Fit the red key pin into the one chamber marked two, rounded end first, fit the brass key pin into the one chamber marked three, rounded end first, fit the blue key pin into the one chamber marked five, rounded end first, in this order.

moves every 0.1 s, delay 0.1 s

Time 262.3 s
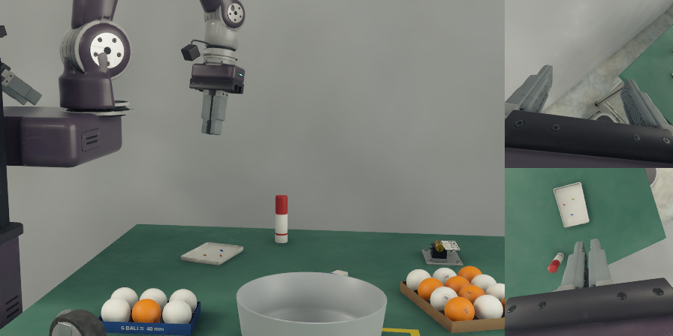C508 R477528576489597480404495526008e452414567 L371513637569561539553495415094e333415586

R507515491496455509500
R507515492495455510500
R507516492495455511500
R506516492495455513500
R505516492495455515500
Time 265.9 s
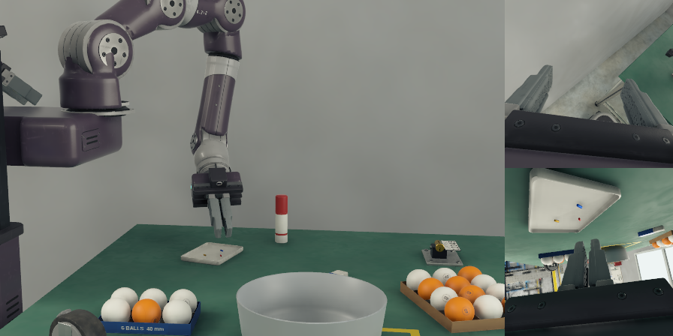C508 R483570553516561423598500520008e480467604 L371513637569561539553495415094e333415586

R496513494
R497511496
R498508498
R499505499
R499502499
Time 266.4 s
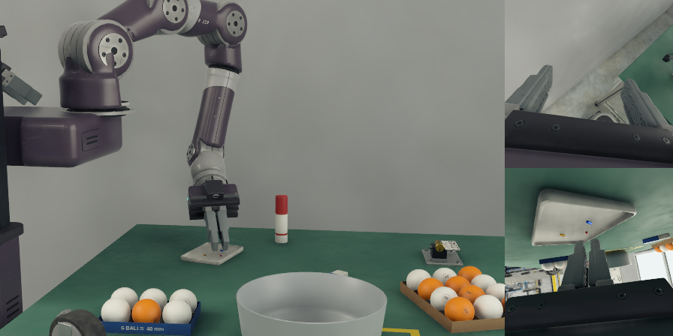C508 R481576551516561423598500521008e480473605 L371513637568561539553495415094e333415586

hold
hold
hold
R500500500
R500501501
R500501501
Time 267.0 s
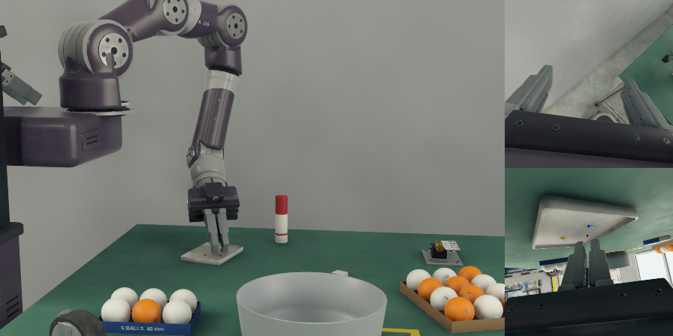C508 R481577551516561423598500521008e480473605 L371513637568561539553495415094e333415586

R500501500
R499501499
R499501499
R499501499
R499501499
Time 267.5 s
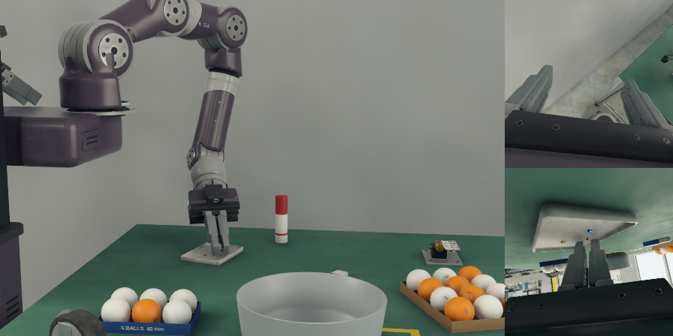C508 R482578551516561423598500521008e480474605 L371513637568561539553495415094e333415586

R499501499
hold
hold
R500499500
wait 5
R499500500
hold
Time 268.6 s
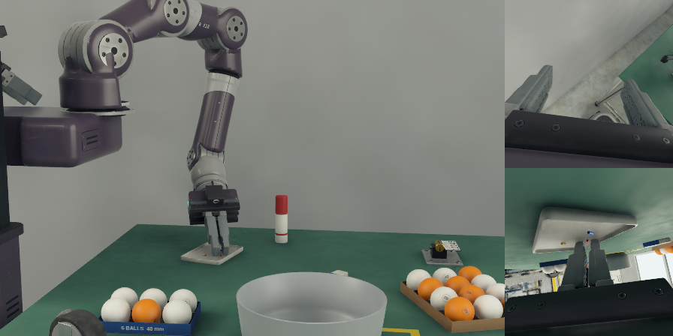C508 R482578551516561423598500521008e480474605 L371513637568561539553495415094e333415586

hold
R500500499
hold
hold
hold
R499499499
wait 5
R500500500500500500503
R500500500500500500503
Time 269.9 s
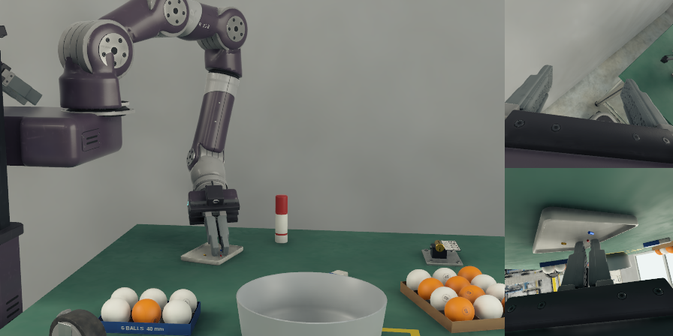C508 R482578551516561423598500521011e480474605 L371513637568561539553495415094e333415586

R500500499500500500495
hold
hold
R499500500501500500497
hold
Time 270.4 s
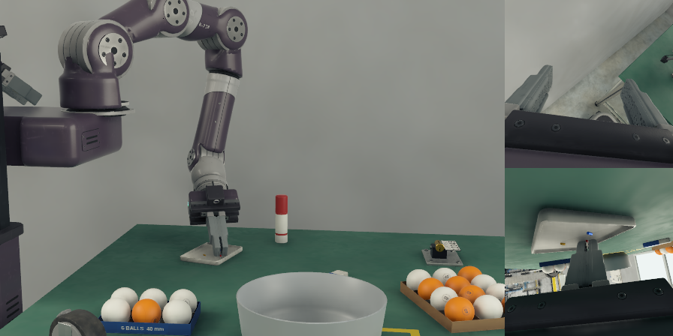C508 R482578551516561423598500521000e480474605 L371513637569561539553495415094e333415586

R499500499500500500506
hold
hold
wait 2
R500501499
R499499499
